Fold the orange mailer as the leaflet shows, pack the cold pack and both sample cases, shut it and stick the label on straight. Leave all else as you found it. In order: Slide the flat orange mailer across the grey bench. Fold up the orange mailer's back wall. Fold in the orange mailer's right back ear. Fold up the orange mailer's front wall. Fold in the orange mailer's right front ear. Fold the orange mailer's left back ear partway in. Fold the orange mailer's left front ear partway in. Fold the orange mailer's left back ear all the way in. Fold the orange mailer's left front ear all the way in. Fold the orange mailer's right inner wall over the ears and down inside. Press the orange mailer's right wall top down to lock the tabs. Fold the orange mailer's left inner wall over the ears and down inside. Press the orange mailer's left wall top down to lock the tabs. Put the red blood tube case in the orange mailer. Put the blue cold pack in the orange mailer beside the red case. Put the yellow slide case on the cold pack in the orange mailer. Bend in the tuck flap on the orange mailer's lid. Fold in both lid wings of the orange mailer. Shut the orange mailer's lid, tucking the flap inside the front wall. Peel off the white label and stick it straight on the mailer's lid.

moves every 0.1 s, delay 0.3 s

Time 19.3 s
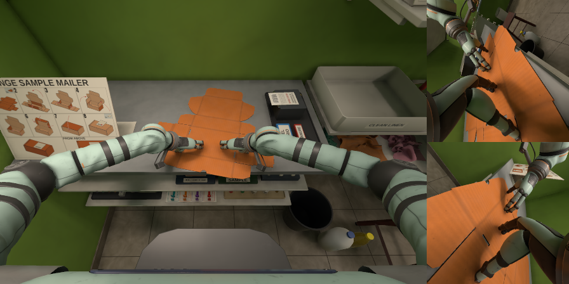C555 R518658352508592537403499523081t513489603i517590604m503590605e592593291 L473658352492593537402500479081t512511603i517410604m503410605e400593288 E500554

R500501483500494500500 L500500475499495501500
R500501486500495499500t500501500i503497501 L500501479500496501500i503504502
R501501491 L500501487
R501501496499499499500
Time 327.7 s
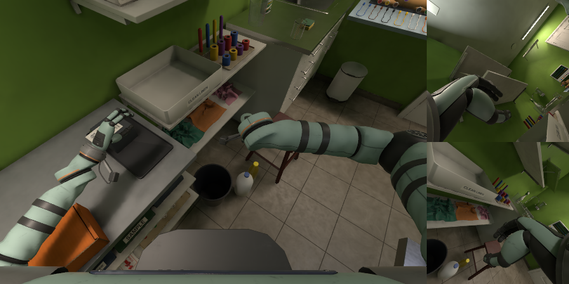C555 R522623347501599514509486599036t513515605i518563605m503564605e592579300 L434608347547534581483594470030t513482604i518439605m504439605e390608235 E500554

L454508484497501501500
L455509485497501501500
L455509485497501502500
L455508485497501502500
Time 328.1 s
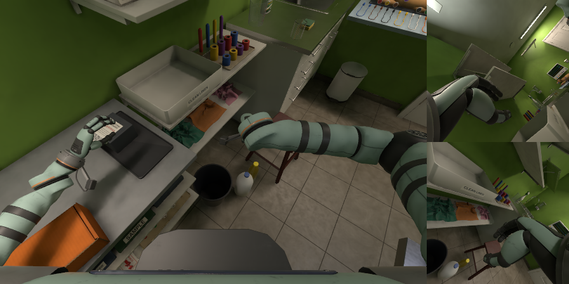C555 R522623347501599514509486599036t513515605i518563605m503564605e592579300 L417612341547538579480592467030t513482604i518439605m504439605e383601231 E500554

L456508485497501502500
L458511487497501502500
L462515491498501502500
L471523499498501502500
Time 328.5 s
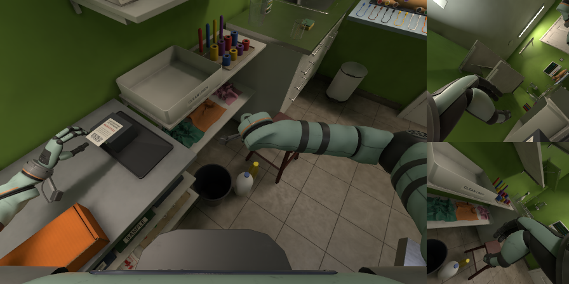C555 R522623347501599514509486599036t513515605i518563605m503564605e592579300 L397616335548543576477590463030t513482604i518439605m504439605e375592228 E500554

L481531507497500502500
L491535514497500502500
L498534517
L505526517499500501500
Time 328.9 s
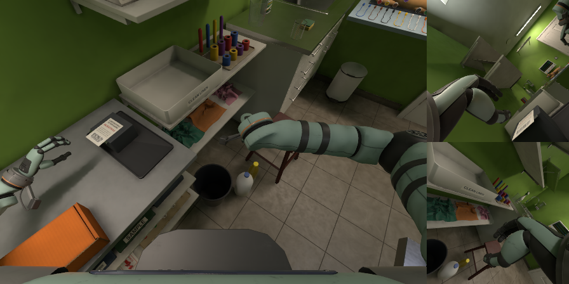C555 R522623348502599514509486599036t513515605i518563605m503564605e593579301 L382626333548547574474588460030t513482604i518439605m504439605e373589233 E500554

L509517515
L506508508
hold
L501498499
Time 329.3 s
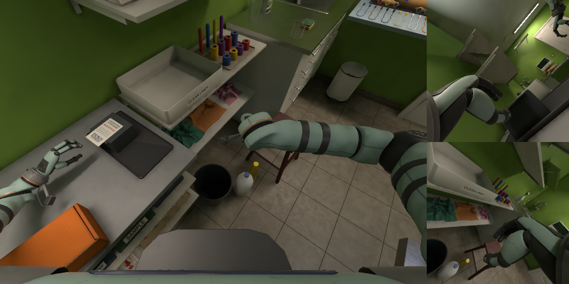C555 R522623347501599514509486599036t513515605i518563605m503564605e593579300 L381640340548549573473587459030t513482604i518439605m504439605e379597247 E500554

hold
hold
hold
L502498499
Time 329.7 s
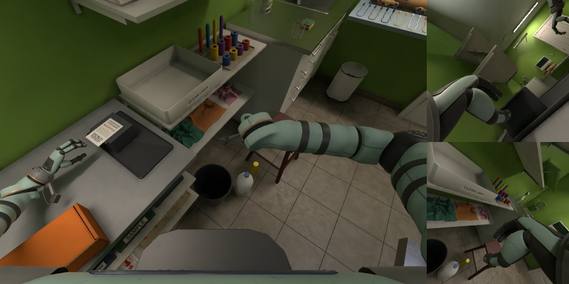C555 R522623347501599514509486599036t513515605i518563605m503564605e592579300 L382641342548550573473587458030t513482604i518439605m504439605e381598250 E500554

L502498499
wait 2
L505497509
L508497518500501500500
L510498518
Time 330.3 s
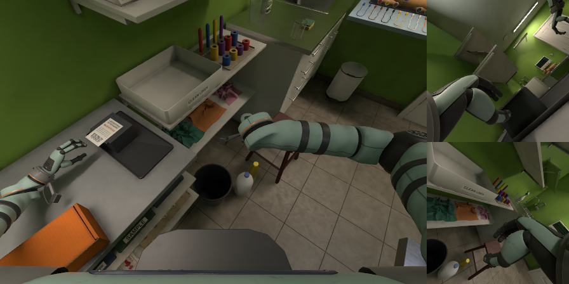C555 R522623347501599514509486599036t513515605i518563605m503564605e592579300 L382641342548550573473587458030t513482604i518439605m504439605e381598250 E500554

L510498514
L509498512
L509498511
L506498505
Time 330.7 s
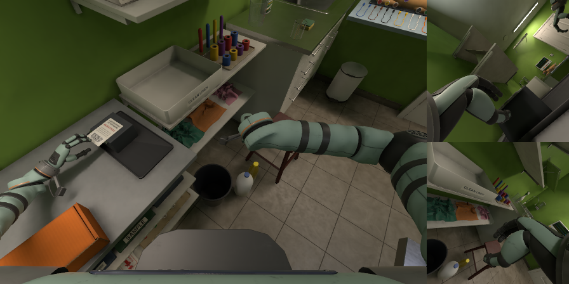C555 R522623347501599514509486599036t513515605i518563605m503564605e592579300 L385641348548549572473587459030t513482604i518439605m504439605e383599256 E500554

hold
L501498499
Lt500498500i500503500m500502500
Lt500495500i500505500m500504500
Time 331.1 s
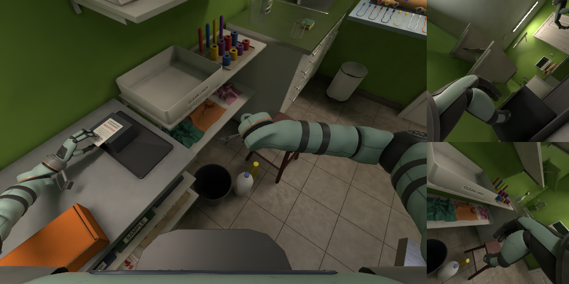C555 R522623347501599514509486599036t513515605i518563605m503564605e592579300 L388641352548550572473587459030t513482604i518439605m504439605e384599259 E500554

Li500505500m500504500
Lt500496500i500505500m500504500
Lt500496500i500505500m500504500
Lt500496500i500505500m500504500
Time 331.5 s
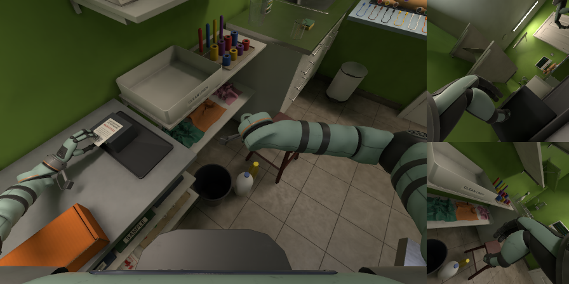C555 R522623347501599514509486599036t513515605i518563605m503564605e592579300 L388641352548550572473587459024t513479604i518443605m504442605e384599259 E500554

Lt500496500i500506500m500504500
Lt500496500i500506500m500504500
Lt500496500i500506500m500504500
Lt500496500i500506500m500504500
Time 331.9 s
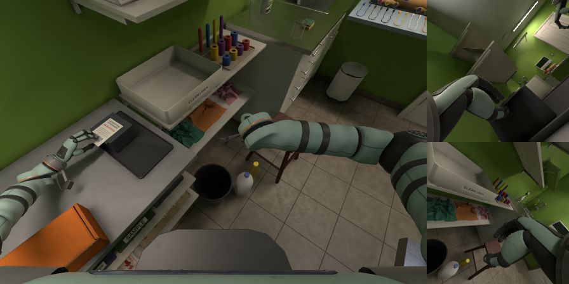C555 R522623347501599514509486599036t513515605i518563605m503564605e592579300 L388641352548550572473587459016t513475604i518448606m504446605e384599259 E500554

Lt500496500i500505499m500505500
Lt500496500i500501499m500505500
Lt500495500m500505500
Lt500499500i500502499m500503500
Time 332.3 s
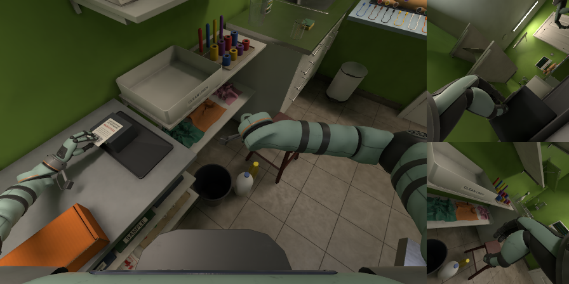C555 R522623347501599514509486599036t513515605i518563605m503564605e592579300 L388641352548550572473587459005t513470604i518454606m504451605e384599259 E500554

L501497499t500493498i499508498m500501499
L500493498t501486494i499512496m500504497
L499489496t502481491i498514494m500505496
L497485493t502484493m500505497
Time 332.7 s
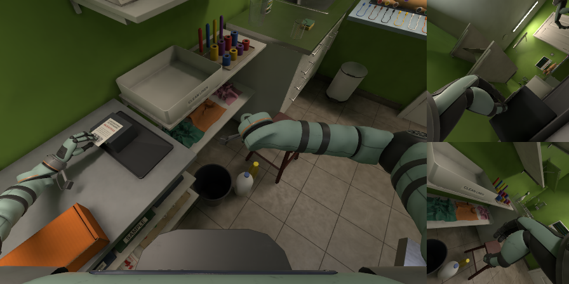C555 R522623347501599514509486599036t513515605i518563605m503564605e592579300 L388641352548550572473587459002t513469605i518455605m504455606e384599259 E500554

L495481490i499514494m500505498
L495479490i502514494
L495478490
L495477490i496511495m501506497
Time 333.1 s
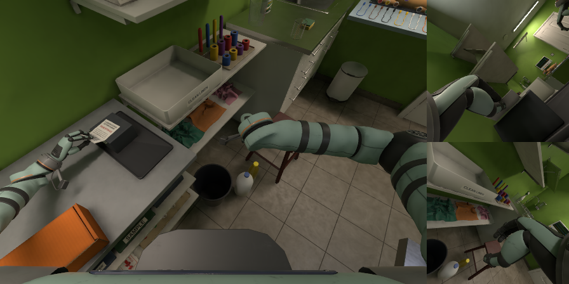C555 R522623347501599514509486599036t513515605i518563605m503564605e592579300 L387637351548550572473587458000t512464603i514457605m503456604e381598254 E500554

L495476489500500500500
L494475488
L494476489i501513494
L497485493
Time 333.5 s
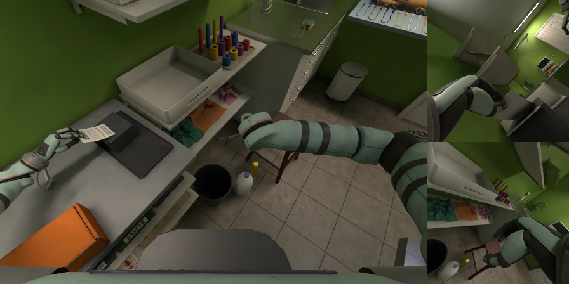C555 R522623347501599514509486599036t513515605i518563605m503564605e593579300 L384627347548550572473587458000t513465603i517458605m504456605e376593247 E500554

L500494497
hold
L501498499
L501498499
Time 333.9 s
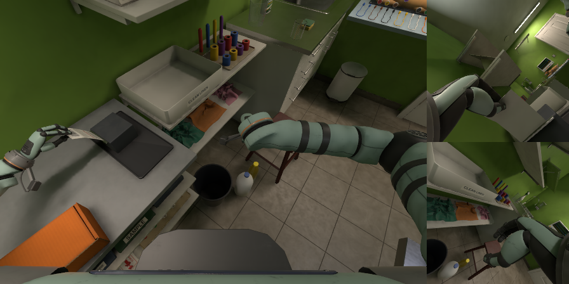C555 R522623347501599514509486599036t513515605i518563605m503564605e593579300 L382620343548550572473586458000t512465603i514458605m504457604e372587241 E500554

Le496493504
Lt503485494i502514494e492485507
L501498499e490479510
Le491478512
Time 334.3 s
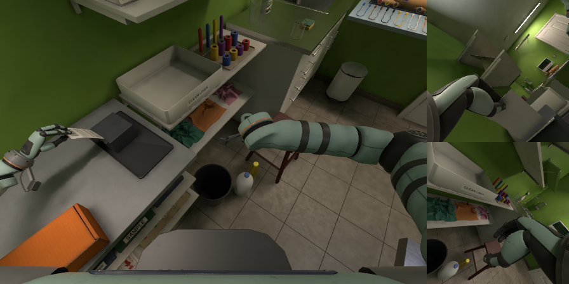C555 R522623347501599514509486599036t513515605i518563605m503564605e592579300 L382620343548550572473587458000t512465603i514458605m504457604e372587241 E500554

Li499512494e492479513
Le494481513
Le495481515
Li497510496e496481516
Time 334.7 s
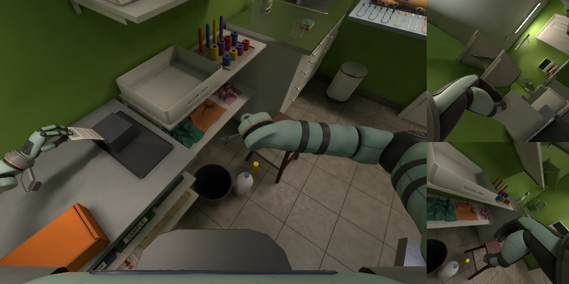C555 R522623347501599514509486599036t513515605i518563605m503564605e593579300 L382620343548550572473587458000t513465604i518458605m504456604e368579245 E500554

L501497495500499500500e496482511
L503493482500492499500e493478489
L506489468500485498500i499513494
L508487462500483498500
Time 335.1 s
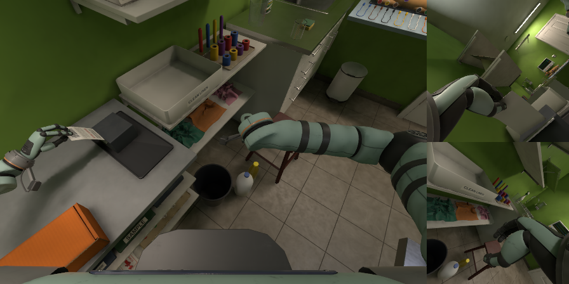C555 R522623347501599514509486599036t513515605i518563605m503564605e593579300 L382619343548550572473587458000t512465604i518458605m504456605e366570251 E500554

L508487462500483497500
L508487463500483497500
L508488465501483497500
L508490465501483498500
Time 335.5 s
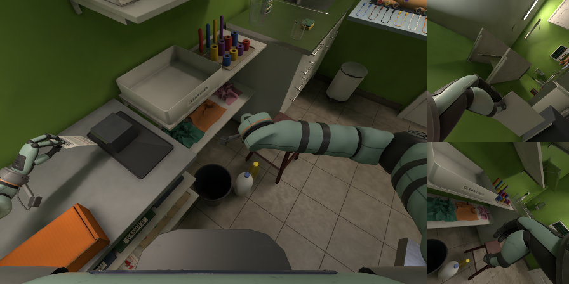C555 R522624347501599514509486599036t513515605i518563605m503564605e593579300 L383616330532549581485587453000t512465604i517458605m504456605e363559242 E500554

L507492463502483498500
L508493462504483498500
L509494461505483499500e501506485
L509497461505484500500e502514480
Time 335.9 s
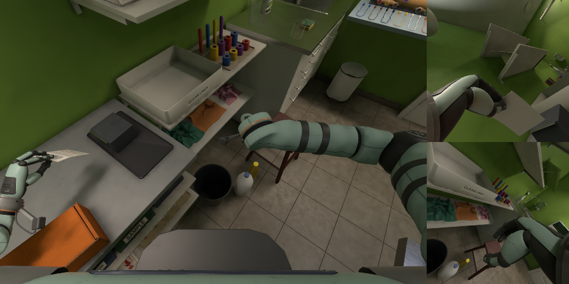C555 R522624347501599514509486599036t513515605i518563605m503564605e592579300 L386611314511548587501587451000t512465604i517458605m504456605e362549233 E500554

L509499461506484500500t504485494i499512495
L509500460507483501500
L509501459507484501500
L510503459508484502500e519533457
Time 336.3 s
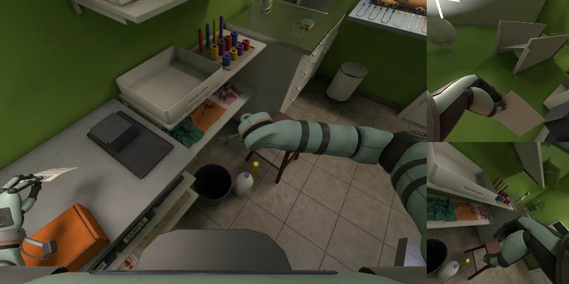C555 R522623347501599514509486599036t513515605i518563605m503564605e592579301 L388610297489543589514590458000t512465604i517458605m504456605e362551226 E500554

L510504459508484502500e525532455
L510504459507484502500e531528453
L509503463506486502500e533523458
L506501479504492501500e520513477
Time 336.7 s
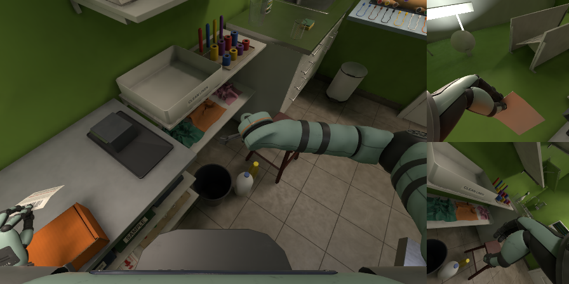C555 R522623348501599514509486599036t513515605i518563605m503564605e592579301 L391611279465533588521594473000t513466604i519459605m504456605e368564208 E500554

hold
hold
L500499502500500500500
hold
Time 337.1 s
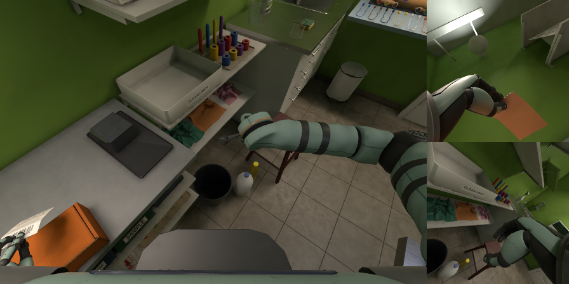C555 R522623348501599514509486599036t513515605i518563605m503564605e592579301 L393612267450526583523596484000t513466604i519459605m504456605e380573193 E500554

hold
L501499500
Lt504484493i498510495 B500500501
L502499502500501500500 B500500503
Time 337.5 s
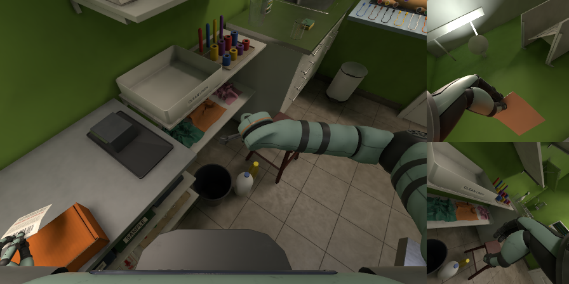C555 R522623347501599514509486599036t513515605i518563605m503564605e592579301 L393612267450526583523596484000t513466604i519459605m504456605e380573192 E500554

L502498503 B499500504
L502498504500501500500 B499501504
L502499504 B500501505
L502499504500501500500 B500501506
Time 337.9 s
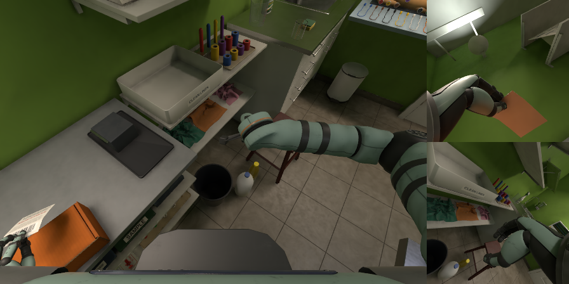C555 R522623348501599514509486599036t513515605i518563605m503564605e592579301 L394612268451526583523596484000t513465604i519458605m504456605e380574193 E500554

L503498506500502500500 B499500507
L503498507500502500500 B499500508
L504498507500502500500 B499501509
L505498508500502500500 B498501510
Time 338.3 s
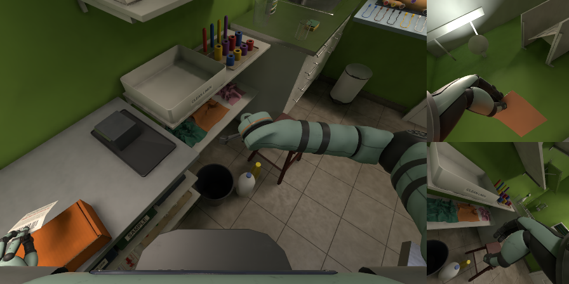C555 R522623347501599514509486599036t513515605i518563605m503564605e593579301 L395612270452526584523596483000t513465604i520458605m504456605e380574194 E500554

L504499508500502500500 B498501511
L504499508500503500500 B499501512
L505499510500503500500 B499501513
L506499511500503500500 B498501513
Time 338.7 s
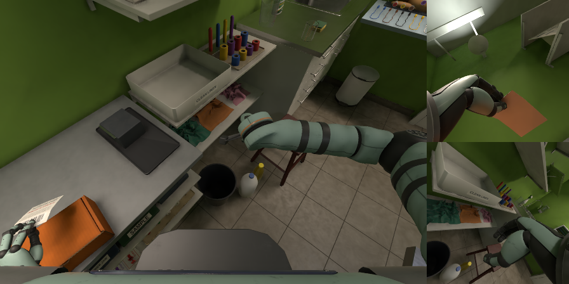C555 R522623347501599514509486599036t513515605i518563605m503564605e592579300 L396612274454526585523596483000t513465604i520458605m504456605e378575196 E500554

L506498511500503500500 B498501514
L506498511500503500500t504485494i497512495m500507496 B498501515
L507498511500503500500 B498502516
L507499512500503500500 B498502516
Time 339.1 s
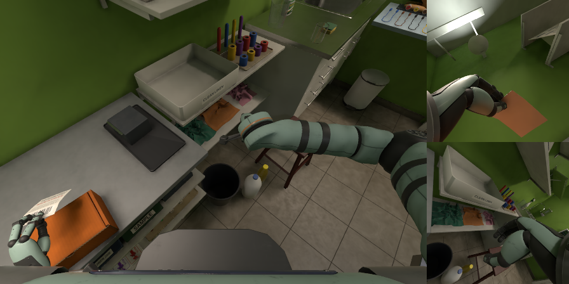C555 R522623347501599514509486599036t513515605i518563605m503564605e593579300 L398612278458526587522596482000t513465604i520458605m504456605e377577200 E500554

L507499513500504500500 B498501517
L508499513500504500500 B498501518
L509498514500504500500 B498502518
L509498514500504500500e496504515 B498502519
